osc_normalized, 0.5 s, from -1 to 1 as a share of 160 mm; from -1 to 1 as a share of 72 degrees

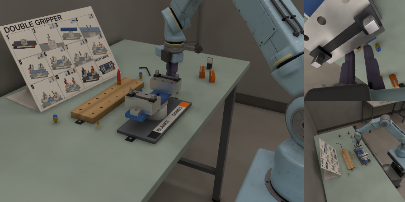R 526 -325 108, 0 0 -100, 90 -43 0, 14. Base. Camera 94 651 549, 41 -79 -45, -88 -47 2

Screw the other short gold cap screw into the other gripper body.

[0.095, 0.233, 0.348, 0.002, 0.000, -0.145, 0.44, 0.000, 0.000, 0.000]
